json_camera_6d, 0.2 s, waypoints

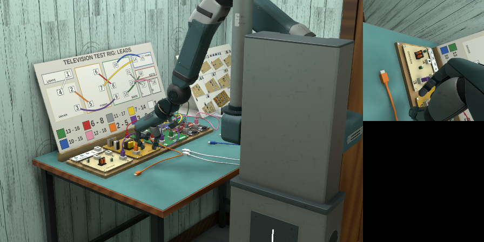R -112 84 1717, 5 82 57, -99 -5 15, 12, tips 15 28 124, 15 66 125, 6 43 74. Base. Camera 698, 0 -95 -31
{"arm": {"position": [-0.112, 0.084, 1.717], "rotation": [-0.152, 0.574, -0.805, -0.987, -0.046, 0.153], "gripper": 0.012, "thumb": [0.015, 0.028, 0.124], "index": [0.015, 0.066, 0.125], "middle": [0.006, 0.043, 0.074]}, "base": [0.000, 0.000, 0.000]}

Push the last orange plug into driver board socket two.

{"arm": {"position": [-0.138, 0.114, 1.692], "rotation": [-0.069, 0.584, -0.809, -0.997, -0.020, 0.070], "gripper": 0.012, "thumb": [0.015, 0.028, 0.124], "index": [0.015, 0.066, 0.125], "middle": [0.006, 0.043, 0.075]}, "base": [0.000, 0.000, 0.000]}
